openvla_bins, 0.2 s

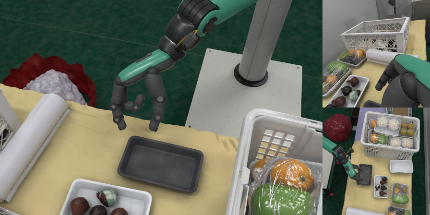R -53 34 739, -1 98 21, -99 -4 11, 31, tips 22 22 153, 22 93 155, 8 54 93. Camera 750, 0 -60 -80

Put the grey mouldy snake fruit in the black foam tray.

112 147 128 119 116 116 68 128 128 128 128 128 128 128 128 128
